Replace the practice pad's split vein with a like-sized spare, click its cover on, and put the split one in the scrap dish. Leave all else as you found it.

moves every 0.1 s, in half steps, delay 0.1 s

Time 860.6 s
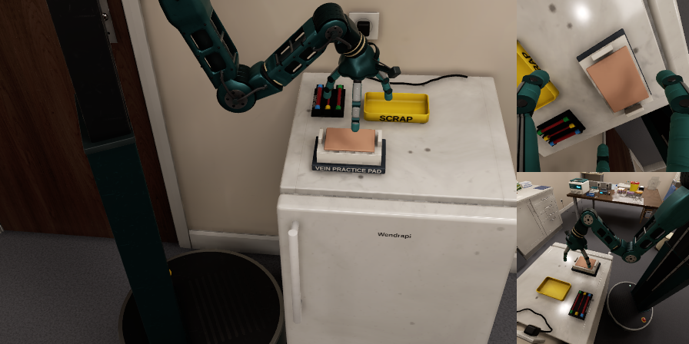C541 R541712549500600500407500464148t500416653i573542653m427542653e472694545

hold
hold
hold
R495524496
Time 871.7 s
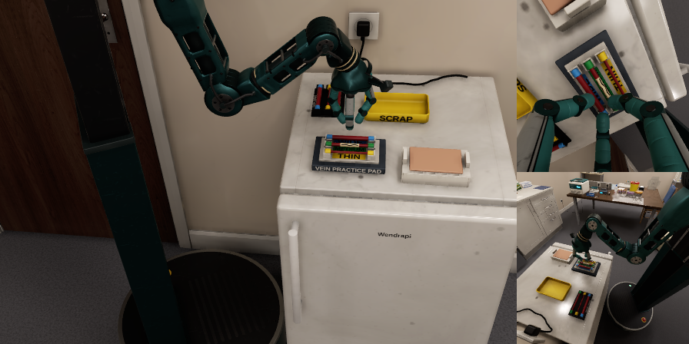C541 R537721542499600494406497465020t500479652i515508653m485509652e464696545

R501558497502500499500t500503498i495497497m505497498
R502546499t500502500i500500499m500500501
R500532500t500503499i498499499m502499499
R500522500t500502499i498499499m502499498
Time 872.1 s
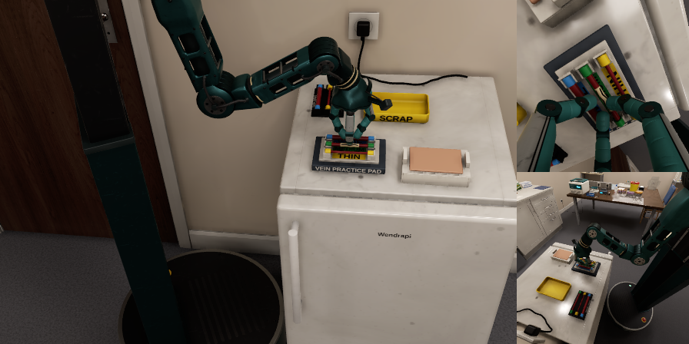C541 R538732542499600495406497465015t500482652i512507651m487508652e460697545

R498518501t500502499i497498499m503498498
R500510500t500499502i503502502m497502502
Rt500497502i503501502m497502502
Rt500501500i498499500m501499500
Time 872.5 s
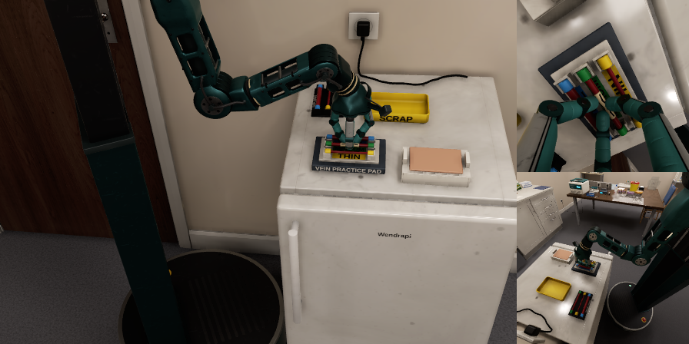C541 R538734542499600495406498465014t500483652i513507652m488507651e459697545

Rt500501498i496498498
Rt500501500i501501500m498501501
hold
Rm500500501
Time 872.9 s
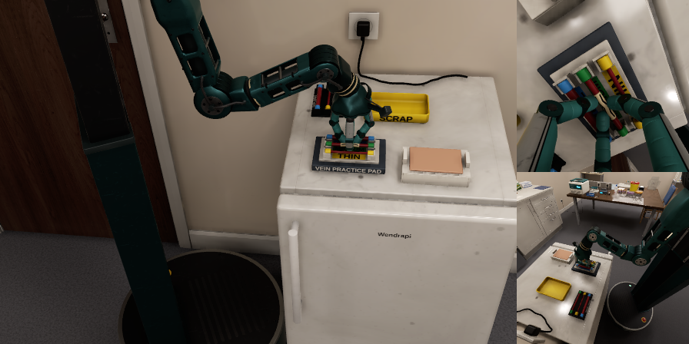C541 R538735542499600495406497465015t500483652i514508652m487508652e459697545

Rt500504500m504498500
Rt500501499i499499499m502499499
Rt500503499i495497498m504498498
Rt500503499m504498498
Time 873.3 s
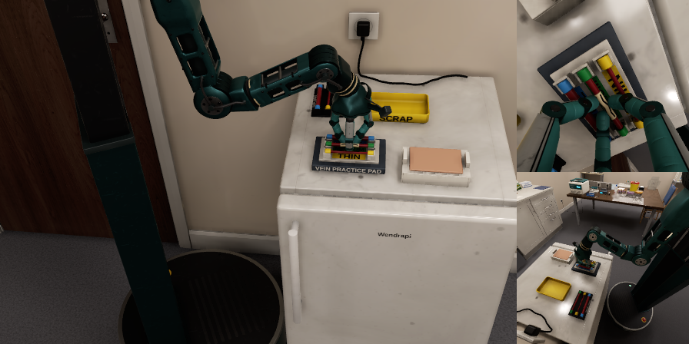C541 R538735542499600495406498465014t500485652i514508652m488507652e459697545

hold
hold
R500488500
R500474500
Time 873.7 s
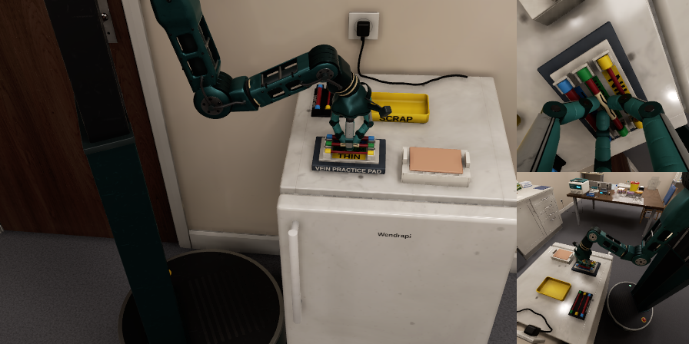C541 R538735542499600495406497465011t500486652i513508652m489507652e459697545

R503462501
R512454505
R539464518503500501500
R568482535
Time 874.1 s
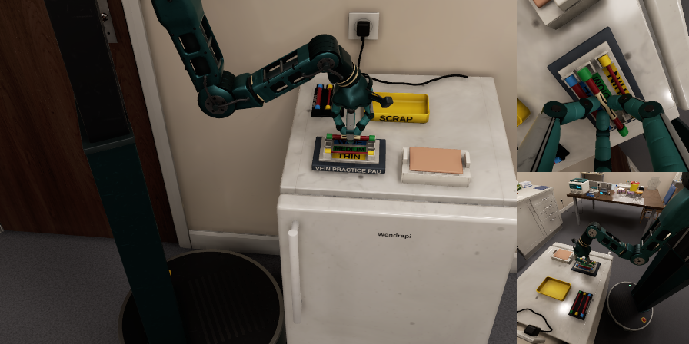C541 R540726543500600495406498465011t500487652i513508652m489506652e466696545

R585494542503500501500
R587500543504500498500
R588500544505500497500
R585500542i495497498
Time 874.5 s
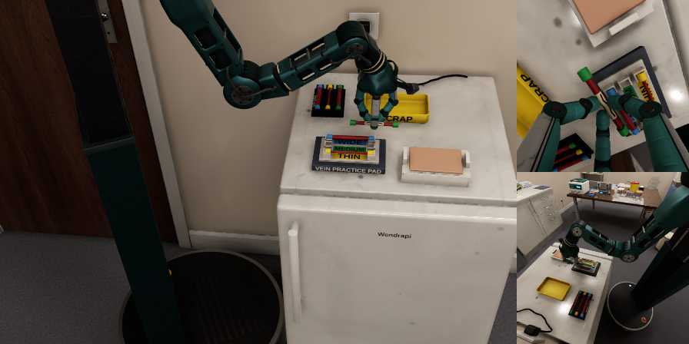C541 R558725552499600498406498465011t500487652i513508652m489506652e482689547

R576512537504500498500t500502499m503498498
R564530532
R542548521
R520562508501498497500
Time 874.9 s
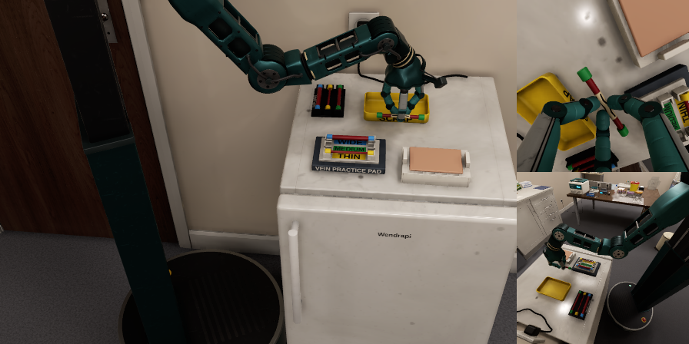C541 R573729560499600500406499465010t500487652i513508652m490506651e493683550

R505560502
R497548499
R497534499t500501499m502499499
R500524500
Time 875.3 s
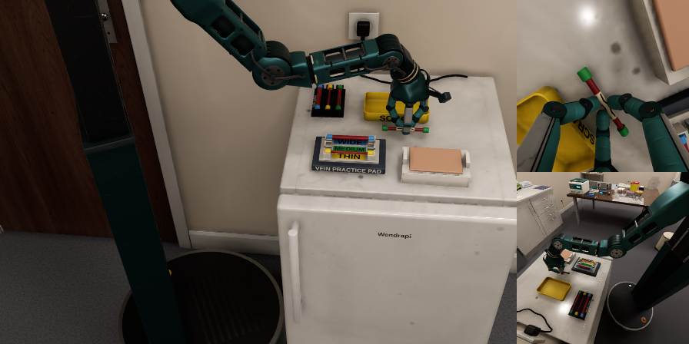C541 R574741560499600500407500464010t500487652i514508652m490506651e492683550

R500512500
hold
hold
hold
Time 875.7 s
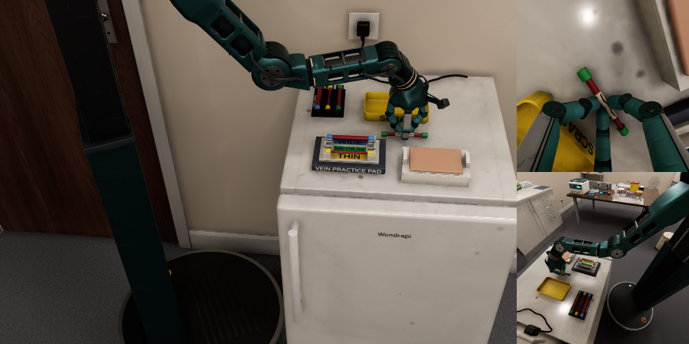C541 R575743560500600500407500464011t500487651i514508652m490506651e492683550

R500498500t500501500i496498498m501499499
Rt500499500i498499499m499501500
R500496500t500497501i501500500m496502501
R500494500t500496501i502501500m495503501
R500478500t500496501m496502501
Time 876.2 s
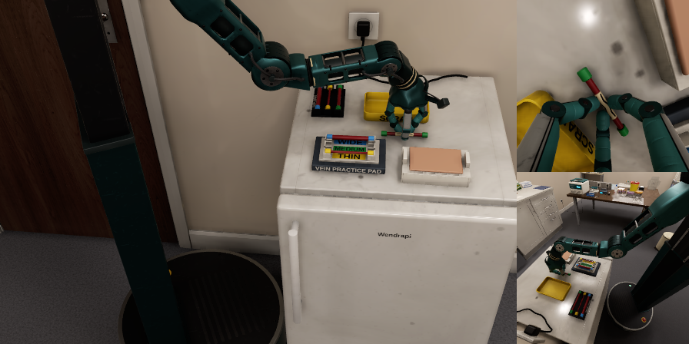C541 R575743560500600500407500464014t500485652i514508652m487507652e492683550

R500458500
R498438501t500499500
R492430506500494500500
R475442526497474499500
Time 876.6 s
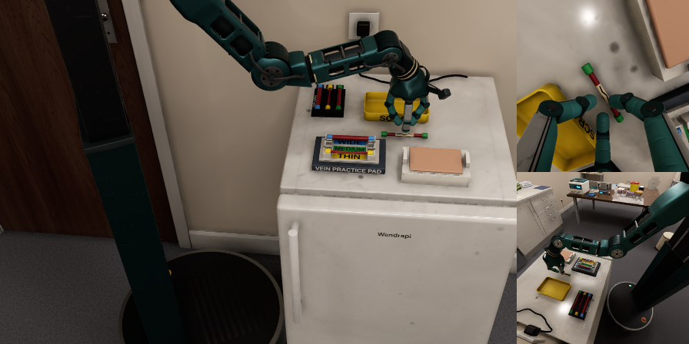C541 R574732560500600500407500463019t500482652i515509652m485509652e492683550

R458464544497454499500
R450486551497446499500
R452498550496444497500
R452504550496442497500
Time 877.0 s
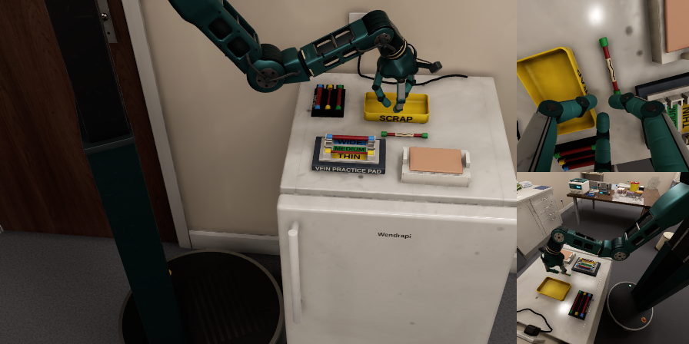C541 R565726570502600498424501435019t500482652i516509652m485509652e487686552

R453504549497444499500
R455504548497444499500
R454506546497444499500
R452506547497444499500
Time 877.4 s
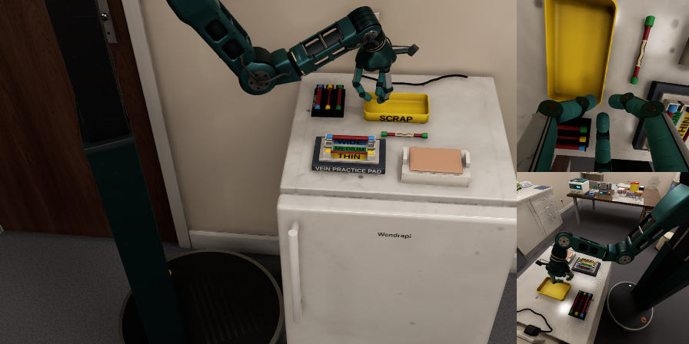C541 R555726580506600497459500409019t500482652i516509652m485509652e482689555

R453504549496444497500
R453504549496446497500
R452504547497446499500
R452504547497446499500
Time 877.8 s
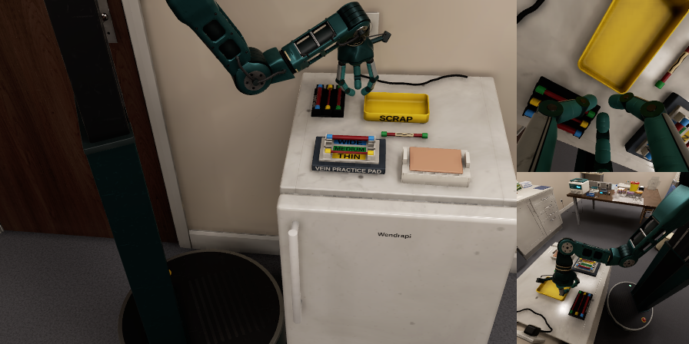C541 R545727591509600497500497400019t500482652i516509652m485509652e479690558

R454504546497450499500
R465502536497460499500
R475502526498474501500
R487502514500488500500
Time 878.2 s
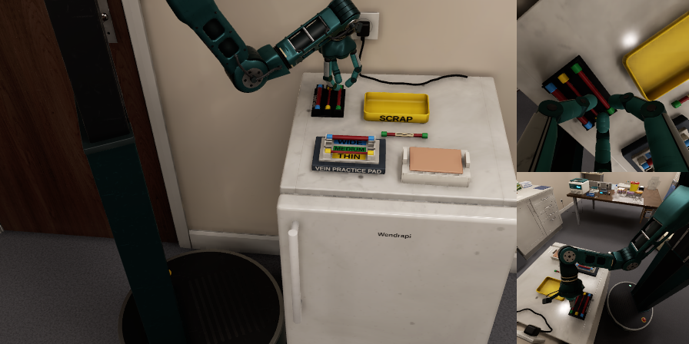C541 R536728600511599498534495406019t500482652i516509652m485509652e477690561

R497500504500496500500
hold
hold
R501524497
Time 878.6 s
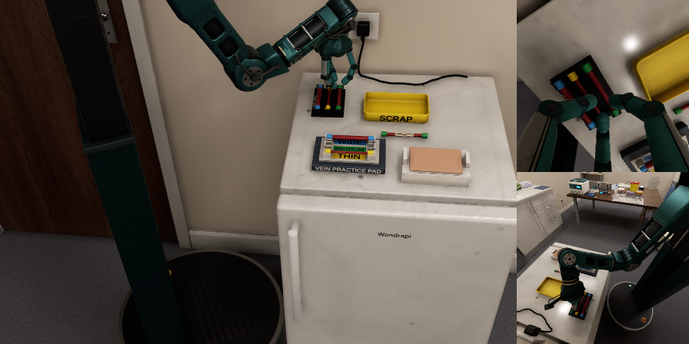C541 R535728601511599499537494407019t500482652i516509652m485509652e477690561

R502546499t500504499i496497498m504498498
R500550500t500501500i499499500m501500500
R500542500t500503499i497498499m503498499
R500532500t500499501i501501501m499501501
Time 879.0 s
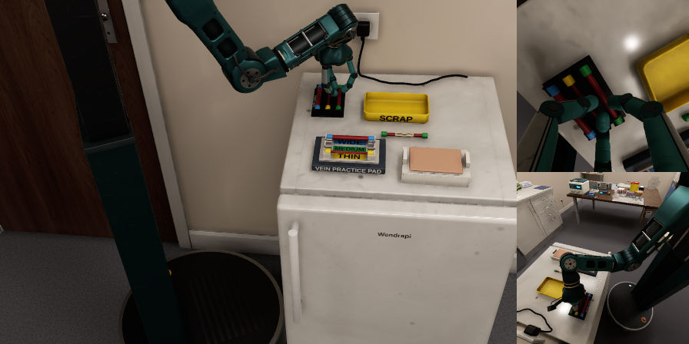C541 R535737601511599498537494407015t500484652i514508652m486508652e476691560

R500524500
R500512500
hold
hold
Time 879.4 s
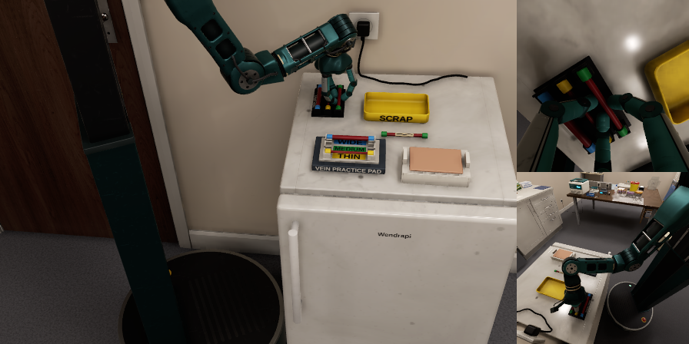C541 R535741601511599498537494407017t500483653i514508652m486508652e475691560

hold
Rt500501499
Rt500505499i496498500m504498500
Rt500505500
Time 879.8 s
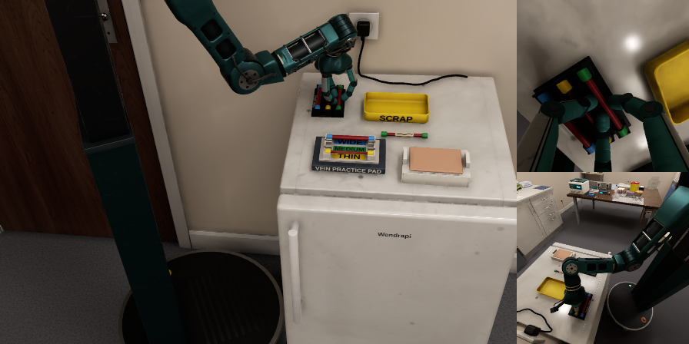C541 R535741601511599499537494407016t500484652i514508652m486508652e475691560

Rt500502500i498499500m502499500
Rt500502498i495497497m503498498
hold
Rt500504498i493496496m505497497
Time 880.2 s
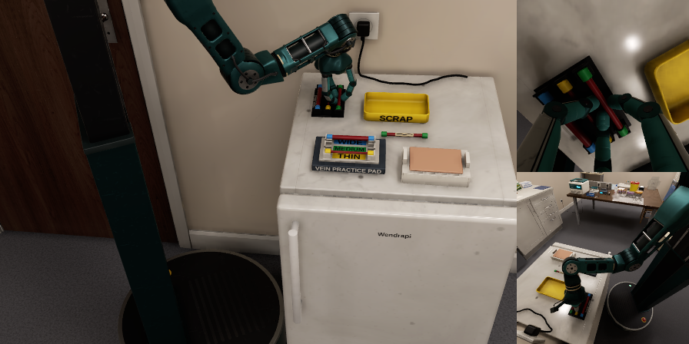C541 R535741601511599499537494407012t500486652i513508653m488507652e475691560

Ri493496497m505497498
hold
R500488500
R500468500
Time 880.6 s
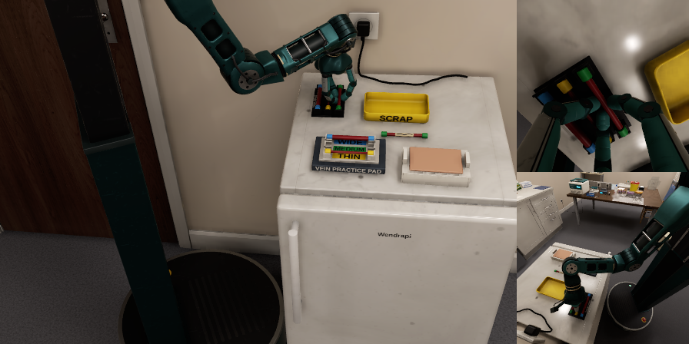C541 R535741601511599498537494407010t500487652i513508653m489506652e475691560

R500448496
R502432490501504502500
R503436471499522503500
R504458446499542503500
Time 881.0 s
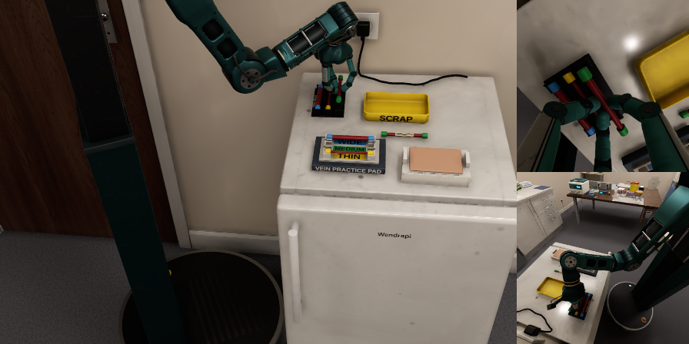C541 R536729599511599499534495406010t500488651i514508653m490506652e477691560

R502482429500552504500
R503492427500556504500
R502498429498556505500
R503500431498556505500
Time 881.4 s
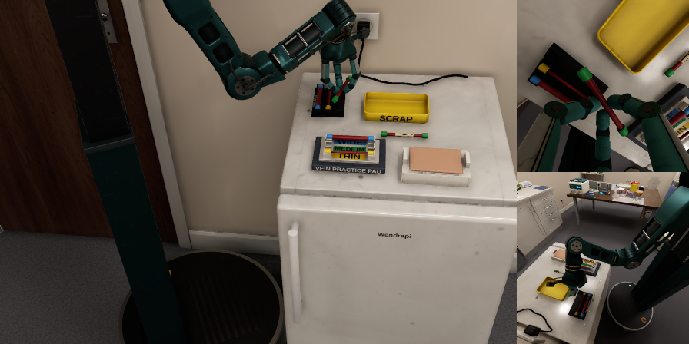C541 R536724584506600495495495400010t500488651i514508653m490506652e473693554

R504500433499556503500
R504500433499556503500
R503500431498556505500
R503500431498556505500
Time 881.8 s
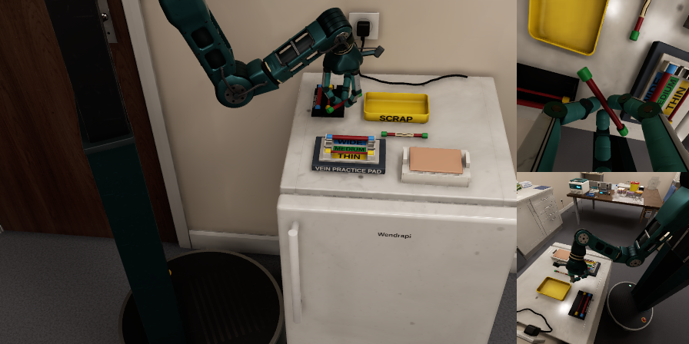C541 R537724569500600494454494411010t500488651i514508653m490506652e469695550

R503500431499556503500
R503500431499556503500
R503500431498554505500
R504498433498552505500
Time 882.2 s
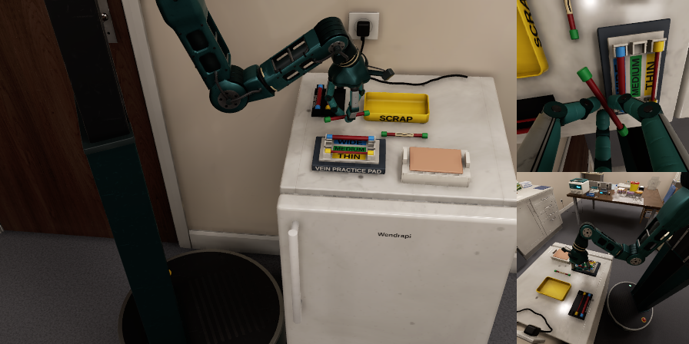C541 R537725554494600495421492439010t500488651i514508653m490506652e468695546

R504498442497544504500
R502500456498530501500
R501500475498518501500
R500500491
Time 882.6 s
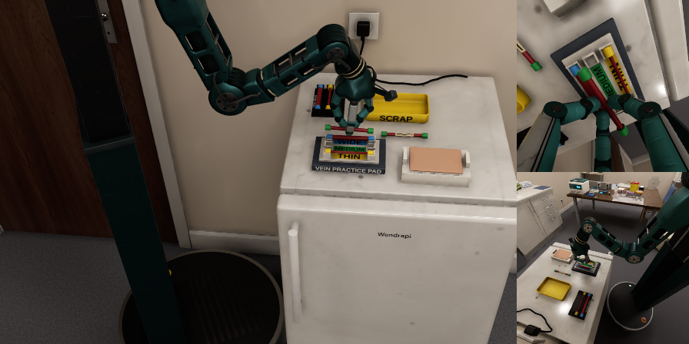C541 R537724543490599497407490464010t500488651i514508653m490506652e468695544

hold
hold
R500518500
R500536500499500498500
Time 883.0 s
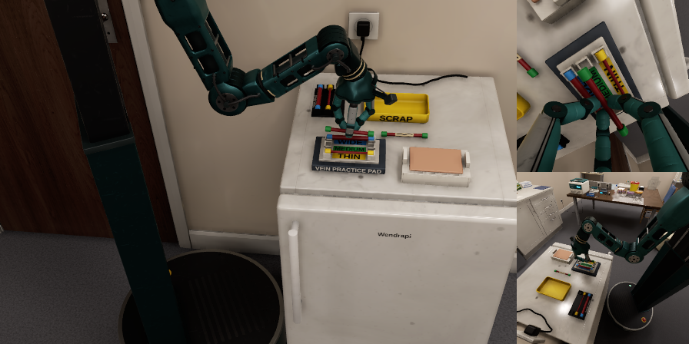C541 R537725542490599496407489465010t500488651i514508653m490506652e468695544

R500538500
R500526500
R502518499501500497500
R504514498500500496500
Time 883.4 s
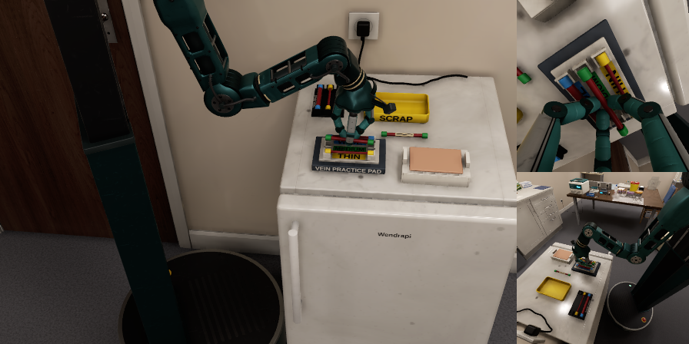C541 R537732542491599496407490466010t500488651i514508653m490506652e465696545

R502510499498500492500
R498508501497500490500
R498506501499500489500
R498506501500500491500
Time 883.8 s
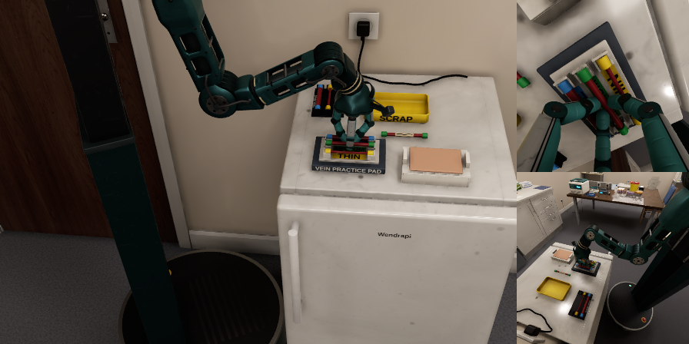C541 R538734542497600495406495466010t500488651i514508653m490506651e460697545

hold
hold
hold
Ri494496497m502499499
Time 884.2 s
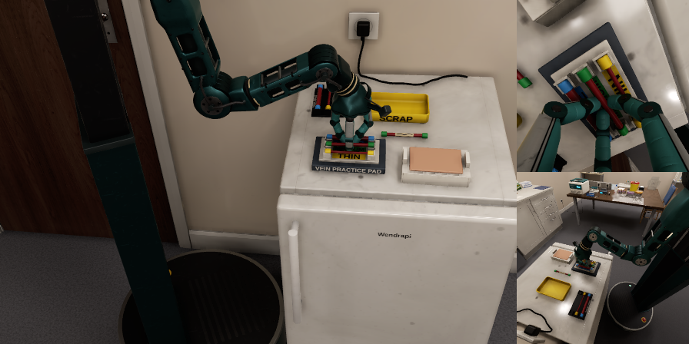C541 R538735542500600495406498466010t500488651i514508653m490506651e459697545

R501498497t500499500i497498498m499500500
Rt500496501i501500499m496502501
R502496499t500495501i502501499m495503501
R500484500t500495501m495503501
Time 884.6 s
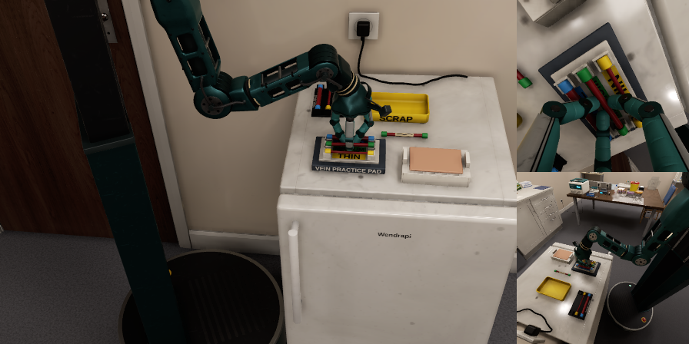C541 R538734542500600495406498466015t500484652i514508652m487508652e459697545

R500472500
R500456500t500499500m499500500
R498446501
R500448500
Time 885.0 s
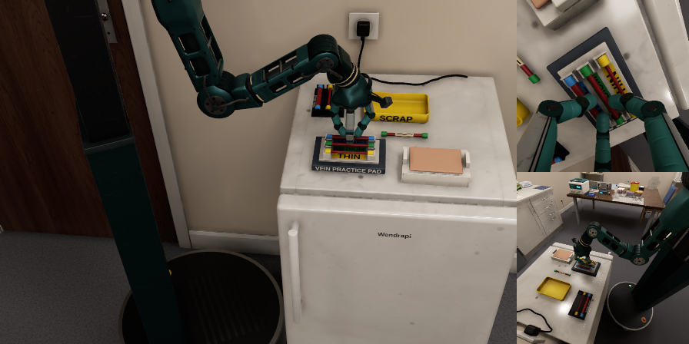C541 R538725542500600495406498466020t500482652i515509652m484509653e462696545

R500460500
R500478500
hold
hold
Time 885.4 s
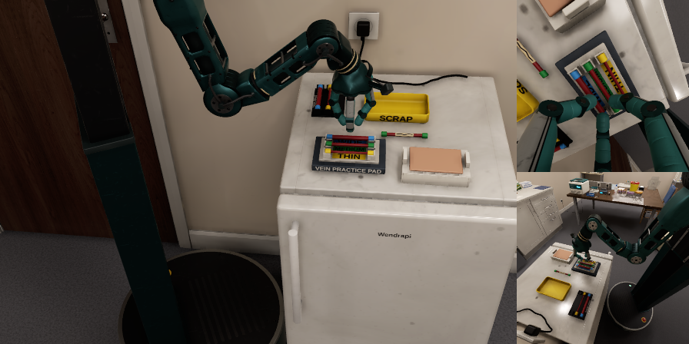C541 R538720542500600495406498466020t500482652i515509652m484509653e465696545

hold
R522500495t500494500i505503500m495503500
R545500490500498500500t500489500i510506500m490506500
R557502488502498499500t500485500i514508500m486508500
R559504488t500483500i516509500m485509500
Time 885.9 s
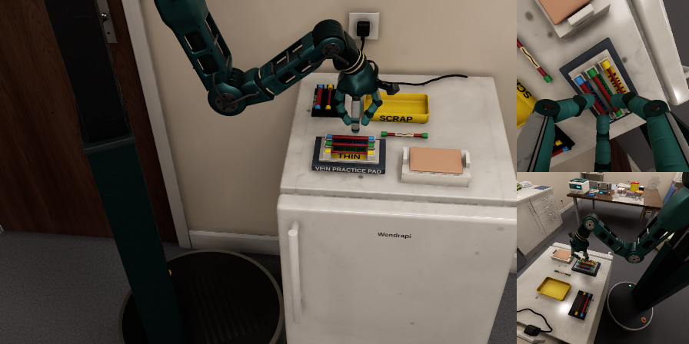C541 R544720541500600495406498465035t500474653i522513652m478513653e472694543

R561504487502500499500t500483500i516509500m484509500
R559502488t500483500i516509500m484509500
R559502488502500499500t500483500i516509500m484509500
R561502487t500483500i516509500m484509500
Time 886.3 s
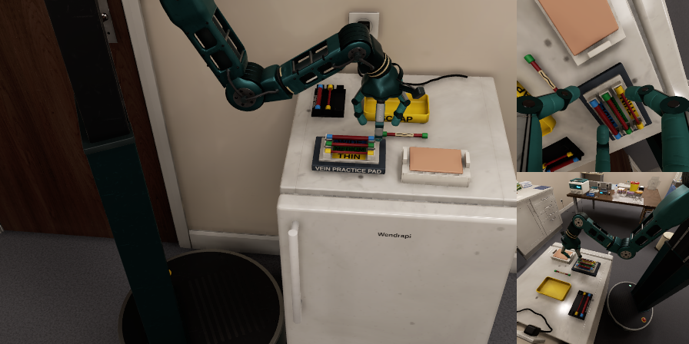C541 R557721538499600497406498465079t500452653i541524652m459524653e483689541

R561502487502500499500t500483500i516509500m484509500
R559502488t500483500i516509500m484509500
R559502488502498499500t500482500i516509500m485509500
R561502487t500486500i514508500m486508499
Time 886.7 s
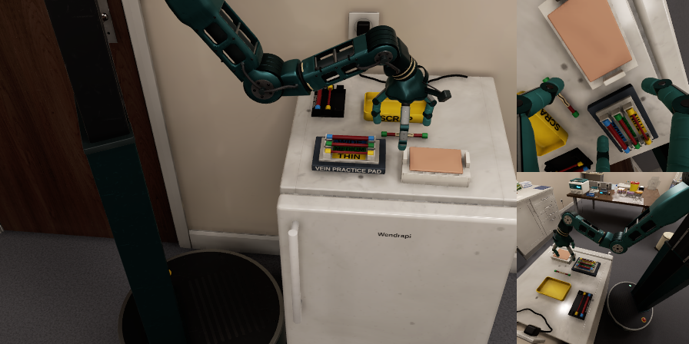C541 R570721535499600498406498465125t500429653i561535653m439535653e493682539

R561502487503500496500t500489499
R559502488i504502500
R551502489502500499500t500498500
R540500490
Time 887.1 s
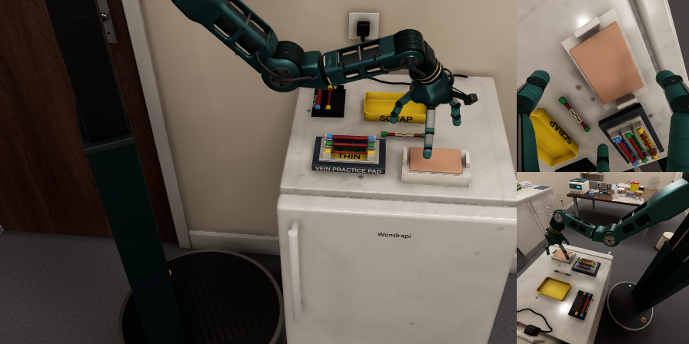C541 R583722532500600500407500464148t500415652i573542653m427542652e504672537

R522500495
hold
R500500500
hold
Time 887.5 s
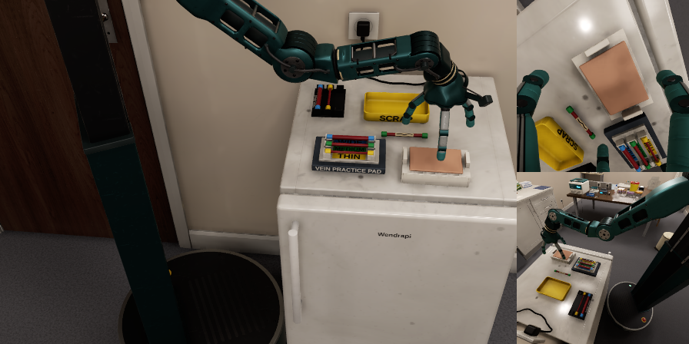C541 R588722531500600500407500464148t500415653i573542653m427542652e506670536

hold
R498520496
R497540495500502500500
R495554496
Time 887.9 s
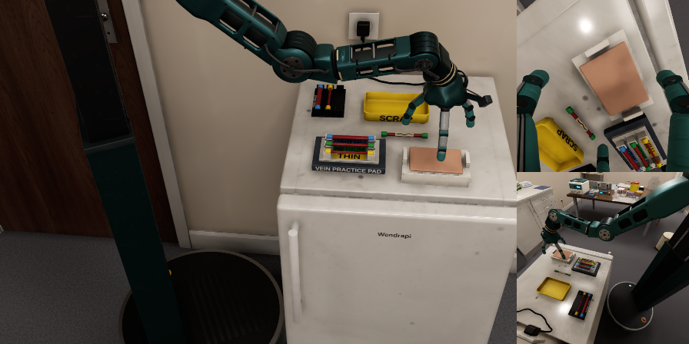C541 R587725531500600500407500464148t500415653i573542653m427542652e506670536

R498556496500502500500
R499554498
R500548500
R500540500
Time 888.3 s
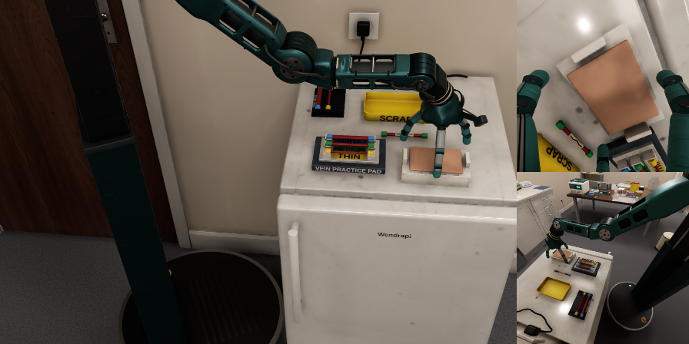C541 R587737530499600500406499466148t500415653i573542653m427542652e506669536

R500530500
R500516500
hold
R501500502
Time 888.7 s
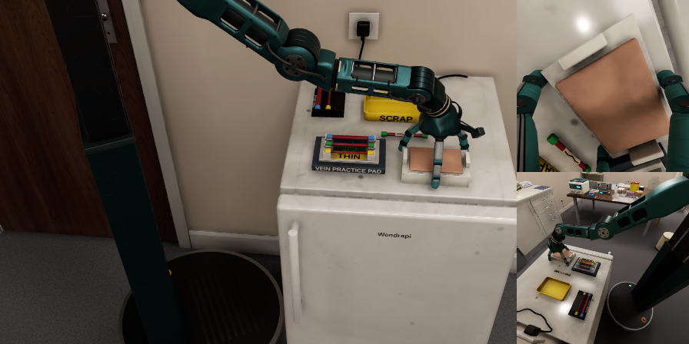C541 R587742530500600500406500465148t500415653i573542653m427542652e508668535

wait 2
Rt500503500i498499500m503498500
Rt500509500i493496500m508496500
Rt500512500i490494500m511494500
Rt500510500i499500500m510494500
